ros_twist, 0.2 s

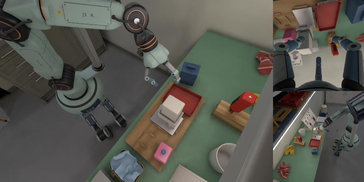R 385 344 269, 47 13 -87, 35 88 32, 83, tips 0 -50 147, 43 25 146, -43 25 146. Base. Camera 576 101 722, -44 22 -87, 63 77 -12

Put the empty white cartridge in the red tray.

twist: {linear: {x: 0.030, y: -0.110, z: 0.023}, angular: {x: 0.65, y: 0.11, z: -1.21}}
gripper: {position: 0.083}
thumb: {thumb_x: 0.000, thumb_y: 0.000, thumb_z: 0.000}
index: {index_x: 0.000, index_y: 0.000, index_z: 0.000}
middle: {middle_x: 0.000, middle_y: 0.000, middle_z: 0.000}
cmd_vel: {linear: {x: 0.000, y: 0.000}, angular: {z: 0.00}}
